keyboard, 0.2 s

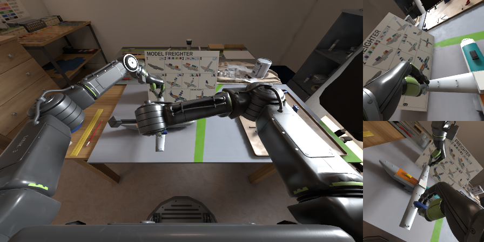R -88 406 293, 0 100 1, -4 -1 100, 12, tips 14 32 124, 23 58 126, 6 60 125, -10 43 56, -22 42 51. L -124 421 547, 1 100 1, -85 1 -52, 0, tips 15 -41 124, 24 -50 125, 6 -50 125, -10 -41 60, -22 -40 55. Base. Head 0 49. Camera 535, 0 76 65, 100 0 0

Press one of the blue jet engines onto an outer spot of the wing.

R> a3 f15 s1 x12
